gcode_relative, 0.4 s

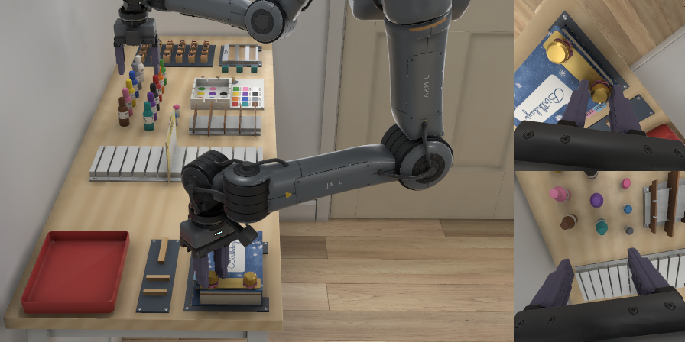R 541 -374 182, 0 0 -100, -100 0 0, 75. L 323 260 64, 0 0 -100, 78 62 0, 31. Base. Camera 240 1187 872, 0 -84 -54, -100 -1 1

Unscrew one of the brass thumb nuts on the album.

T2 G91 G1 X0.4 Y-0.5 Z-0.1 A0.1 B0.2 C-51.6 S30.7
